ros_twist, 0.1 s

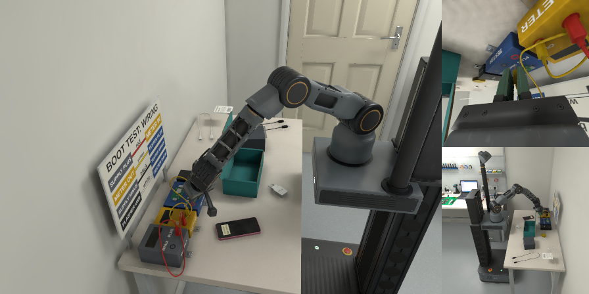R 584 221 913, 37 -33 -87, 66 75 0, 11. Base. Camera 306 1020 1682, 18 -81 -56, -98 -19 -4

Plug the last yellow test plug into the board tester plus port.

twist: {linear: {x: 0.003, y: -0.005, z: -0.009}, angular: {x: -0.01, y: -0.03, z: 0.00}}
gripper: {position: 0.000}
cmd_vel: {linear: {x: 0.000, y: 0.000}, angular: {z: 0.00}}
